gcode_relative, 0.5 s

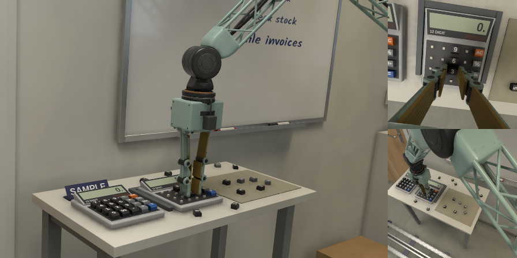R 879 -360 847, 0 0 -100, -100 1 0, 28. Base. Camera 1763 560 1248, -68 -71 -19, -73 68 8

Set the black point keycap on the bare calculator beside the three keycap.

G91 G1 X0.6 Y-36.1 Z33.6 A0.1 B0.3 C-14.0 S27.8
